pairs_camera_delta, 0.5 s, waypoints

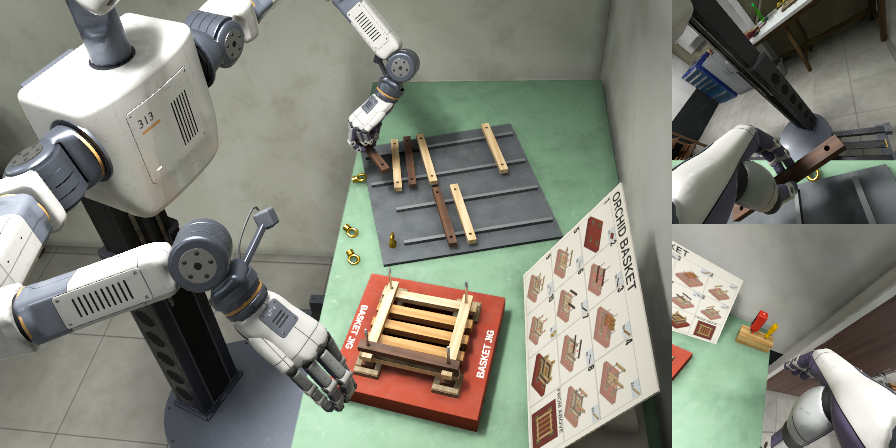R -35 191 913, 12 70 70, 86 28 -43, 96, tips 15 -12 123, 21 106 124, 4 106 125, -13 107 122, -28 104 102. L 78 -199 1730, 13 70 70, 92 -35 19, 14, tips 15 -34 124, 24 -63 125, 6 -62 125, -10 -41 58, -21 -40 53. Base. Camera 1198, -12 -70 -70

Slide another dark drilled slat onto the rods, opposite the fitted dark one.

R: position x=+0 y=+0 z=+0 | L: position x=+22 y=+47 z=-137 rotation rx=-1.9 ry=-10.9 rz=-10.3 grip=-14 thumb thumb_x=+2 thumb_y=-21 thumb_z=-8 index index_x=-1 index_y=+10 index_z=-3 middle middle_x=+0 middle_y=+11 middle_z=-5 ring ring_x=-1 ring_y=-1 ring_z=-1 little little_x=+0 little_y=-1 little_z=-1 | base forward=+0 left=+0 turn_left=+0.0
